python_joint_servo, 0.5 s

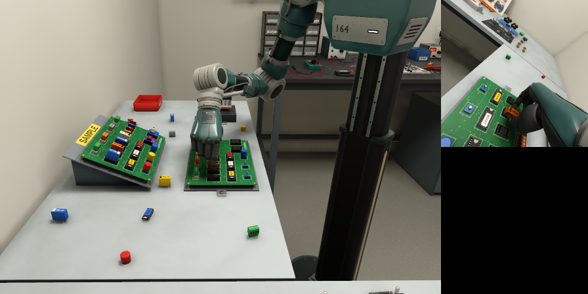R joints -10 26 -1 121 46 -76 -32, 393 -162 44, 0 0 -100, 69 72 0, 3, tips 15 35 124, 16 62 125, 7 45 63, -10 43 56, -22 42 51. Torso joints 826. Base. Camera 876 419 456, -59 -68 -44, -76 65 1
arm.servo_j([-0.173, 0.452, -0.014, 2.105, 0.803, -1.319, -0.550])
arm.gripper.move(0.003)
arm.move_thumb(0.015, 0.035, 0.124)
arm.move_index(0.016, 0.062, 0.125)
arm.move_middle(0.007, 0.045, 0.063)
arm.move_ring(-0.010, 0.043, 0.056)
arm.move_little(-0.022, 0.042, 0.051)
torso.move(0.826)
base.move(0.000, 0.000, 0.000)

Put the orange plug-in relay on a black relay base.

arm.servo_j([-0.088, 0.444, -0.044, 2.161, 0.801, -1.424, -0.486])
arm.gripper.move(0.014)
arm.move_thumb(0.015, 0.027, 0.124)
arm.move_index(0.015, 0.066, 0.126)
arm.move_middle(0.006, 0.045, 0.070)
arm.move_ring(-0.010, 0.041, 0.063)
arm.move_little(-0.021, 0.039, 0.057)
